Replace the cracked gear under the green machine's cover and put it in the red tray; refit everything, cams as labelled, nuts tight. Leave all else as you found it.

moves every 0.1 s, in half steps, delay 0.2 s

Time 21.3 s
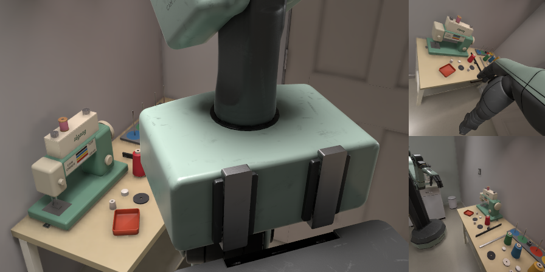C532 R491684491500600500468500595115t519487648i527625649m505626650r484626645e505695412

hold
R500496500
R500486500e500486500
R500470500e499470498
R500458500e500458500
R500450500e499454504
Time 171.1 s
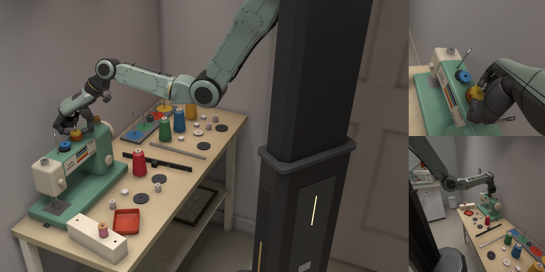C532 R391717590495600499402495480019t522530629i523584631m508553589r487549580e504665574

Rt500508498i501491497m500500496r500500497
Rm500500496r500500497
Rm500500496r500500497
Rm500500496r500501497
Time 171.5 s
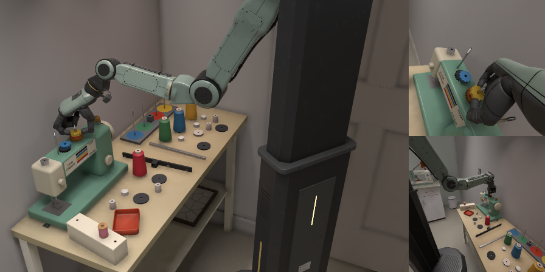C532 R390717591495600499402495481018t523530628i524582630m508553585r487549575e504665574

hold
R500498500t501508497m500500497r500501497
R500492500m500501497r500501497
R500480500
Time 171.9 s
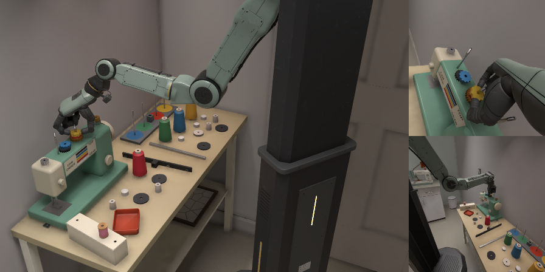C532 R390717590495600499402495481018t522530629i523581630m508553579r487549571e504665574

R500468500
R500460500t500508498r499501499
R500462500
R500478500
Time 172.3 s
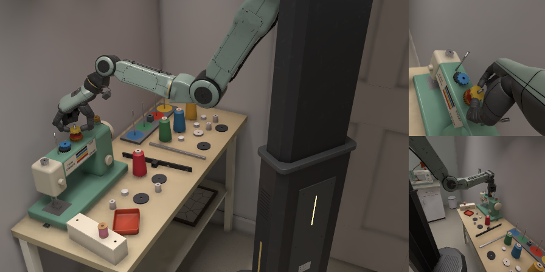C532 R390714590495600499402494480018t523531628i523582630m508554576r487550568e503665574

hold
hold
R500488500
R499478496500502500500
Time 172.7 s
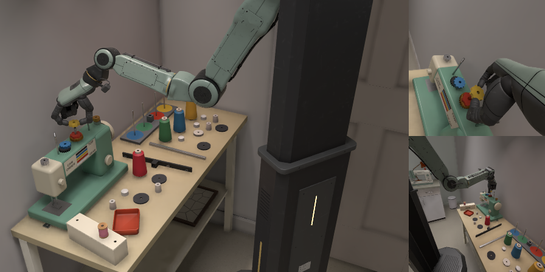C532 R390708590495600499402494481018t523531629i523582630m508554576r486551568e503665574

R492482479500510500500
R485492456500516500500
R480502447500518500500
R478510448500518500500
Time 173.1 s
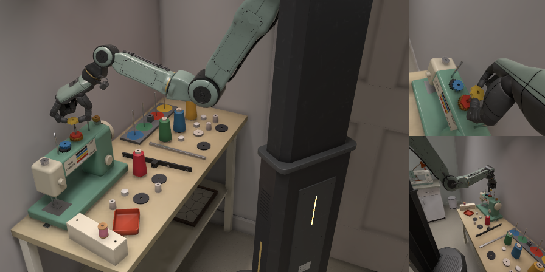C532 R390705589495600499401494484018t523531629i523582630m508554576r486551568e502665573

R483522457500514500500
R488532466500512500500
R492542481
R499546496
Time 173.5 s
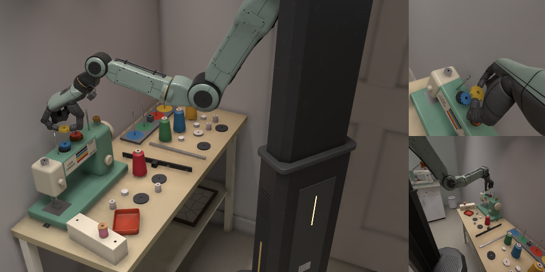C532 R385707578495600500400495497018t523531629i523582630m508554576r486551568e502665568

R500542500
R500532500t500506498i501493498
R500516500t500502499i500498499
Rt500499500i500501500
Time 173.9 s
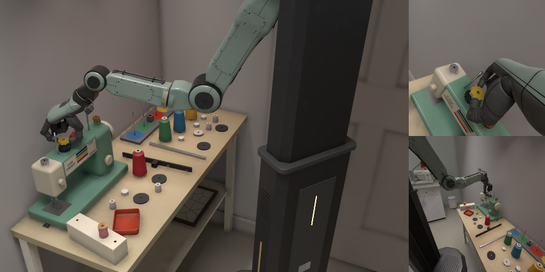C532 R384716575495600500400495500018t523531629i523582630m508554576r486551568e502665566

hold
Rt500498500
Rt500498500i500500499
Rt500496500i500502499
